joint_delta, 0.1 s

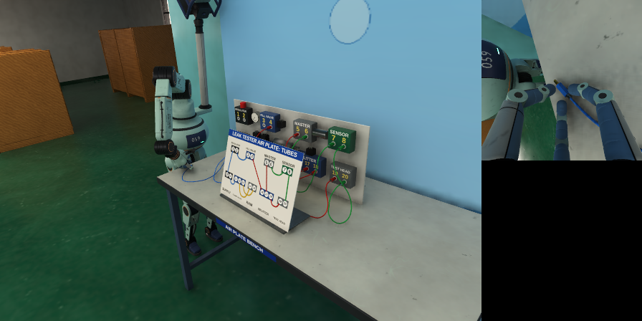R joints 44 60 92 18 69 7, 294 -209 25, -30 64 -70, 30 -64 -71, 24, tips 0 -20 146, 17 11 147, -18 10 147. Torso joints 318. Base. Camera 1667 -1032 738, -68 60 -41, 68 73 -7

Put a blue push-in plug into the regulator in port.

R497502512504485497501t500500500i500500500m499500500 B500500500
